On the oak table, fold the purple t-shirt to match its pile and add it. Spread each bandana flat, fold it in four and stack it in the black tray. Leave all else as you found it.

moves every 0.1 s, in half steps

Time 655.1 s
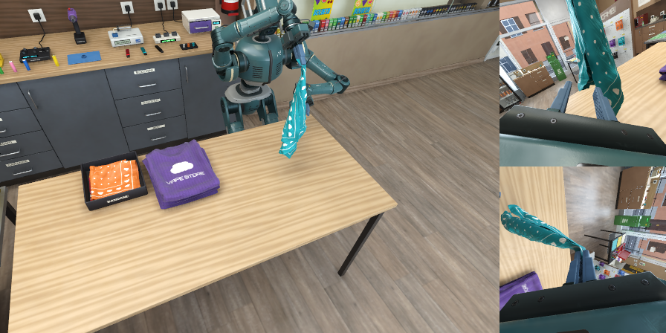C547 R562640514532567433547427450003e482643566 L579717536495503400417556506041e646724630

hold
hold
hold
L498500492e499492494
L498500483
L498500479
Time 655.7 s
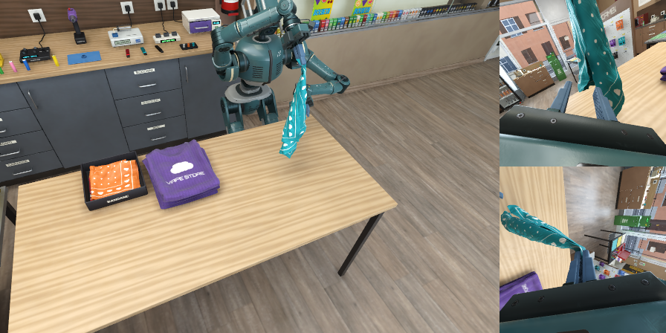C547 R562640515532567433547427450003e482643566 L579717535495503400417556506041e645723628

L500500478500500500497
L498498479
L498500479
L498500479
L498500479
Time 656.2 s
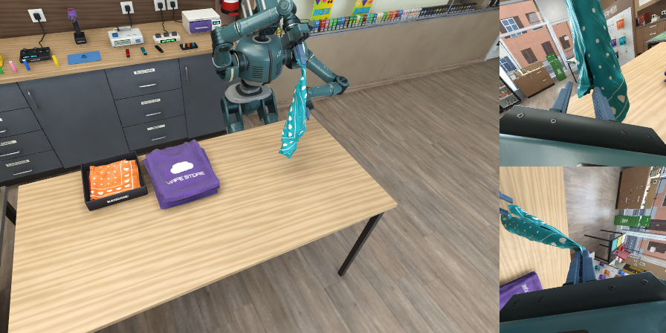C547 R562640514532567433547427450003e482643566 L578717529495503400417556506038e643723625

L498500479
L498500479500500500497
L498500479
L499500480
L501500488
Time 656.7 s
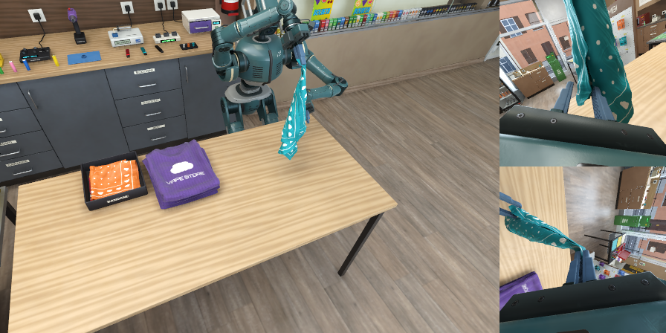C547 R562640514532567433547427450003e482643566 L578717523495503400417556506035e640723622

hold
hold
L498500501500500500494
hold
hold
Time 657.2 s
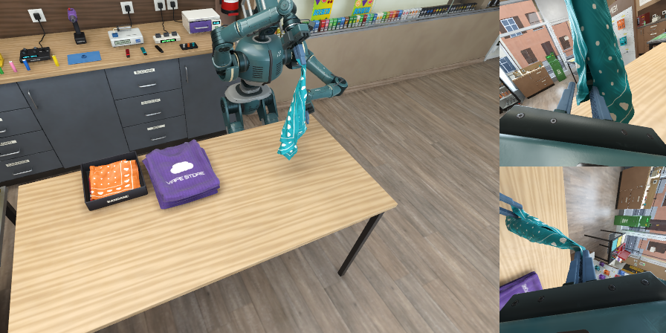C547 R562640514532567433547427450003e482643566 L578717522495503400417556506029e640723622

hold
L500500500500500500494
hold
L500500500500500500495
hold
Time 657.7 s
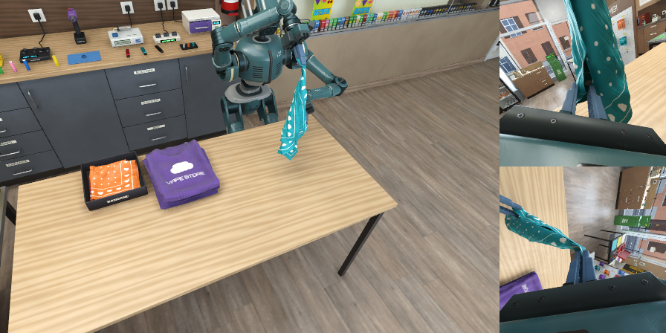C547 R562640514532567433547427450003e482643566 L578717522495503400417556506018e640723622

L500500500500500500494
hold
L500500500500500500496
hold
hold
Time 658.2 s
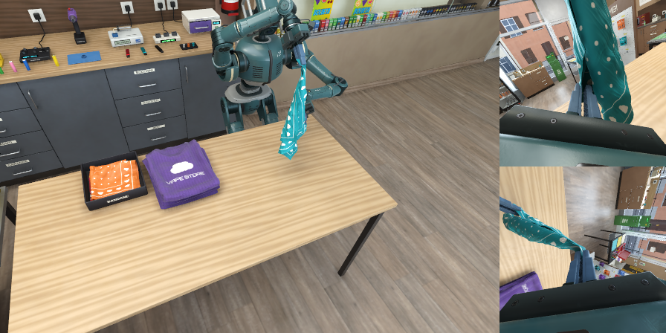C547 R562640514532567433547427450003e482643566 L578717522495503400417556506006e640723622

hold
L500500500500500500495
hold
hold
hold
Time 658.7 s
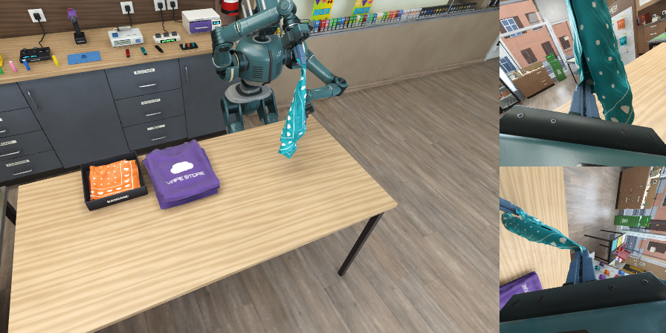C547 R562640514532567433547427450003e482643566 L578717522495503400417556506002e640723622

hold
hold
hold
hold
hold
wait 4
